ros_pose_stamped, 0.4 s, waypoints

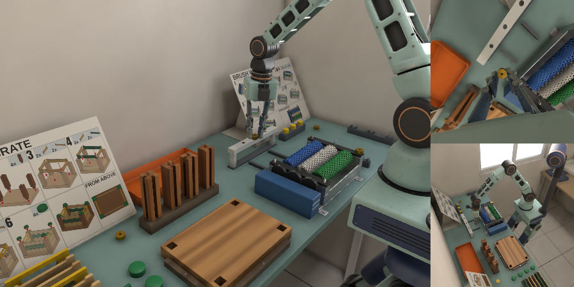R 523 -62 154, 5 1 -100, -59 -81 -4, 24. Base. Camera -110 820 654, 61 -66 -45, -73 -68 0
pose: {position: {x: 0.5228, y: -0.0624, z: 0.1540}, orientation: {x: -0.950, y: 0.311, z: -0.019, w: 0.014}}
gripper: {position: 0.0241}
base: {forward: 0.0000, left: 0.0000, turn_left: 0.000}

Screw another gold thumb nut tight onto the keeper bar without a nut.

pose: {position: {x: 0.4343, y: -0.0464, z: 0.1475}, orientation: {x: -0.998, y: 0.060, z: -0.002, w: -0.007}}
gripper: {position: 0.0000}
